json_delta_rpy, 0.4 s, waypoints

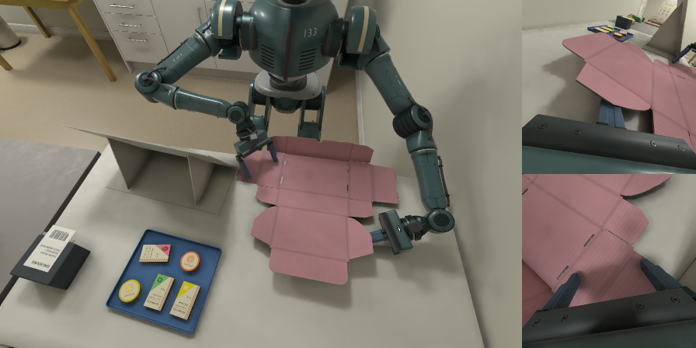R 396 -42 18, 40 43 -81, 73 -69 0, 108. L 615 281 28, 28 -89 -36, -96 -30 0, 0. Base. Camera 891 44 738, -54 -10 -83, -16 99 -1

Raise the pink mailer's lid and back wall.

{"right": {"position": {"x": 0.6, "y": -0.7, "z": -18.4}, "rotation": {"roll": -1.4, "pitch": 1.5, "yaw": 0.2}}, "left": {"position": {"x": -12.5, "y": -3.4, "z": 43.3}, "rotation": {"roll": 1.9, "pitch": 0.9, "yaw": -3.8}}, "base": {"forward": 0.2, "left": 0.1, "turn_left": 0.0}}
